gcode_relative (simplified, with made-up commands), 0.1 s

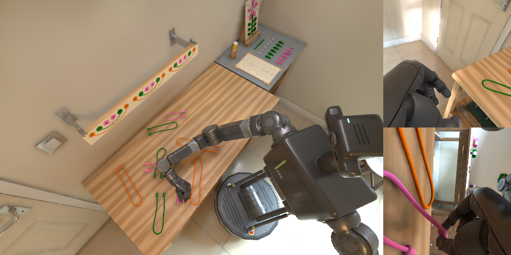R 477 -126 52, 30 70 -65, -90 44 6, 1, tips 14 35 124, 16 58 125, 6 44 71, -10 40 63, -21 40 57. L 463 180 204, 12 -70 -71, -98 -18 1, 17, tips 15 -24 124, 15 -69 125, 6 -43 74, -10 -40 66, -22 -39 59. Base. Camera 461 24 1100, -15 -45 -88, -94 35 -2

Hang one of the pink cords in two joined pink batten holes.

T1 G91 G1 X5.8 Y0.2 Z19.9 A0.5 B0.6 C-3.7 S0.0
T1 M100 (little) -0.2 0.1 -1.6
T2 G91 G1 X-0.5 Y-0.2 Z0.3 A0.0 B0.0 C0.0 S17.3
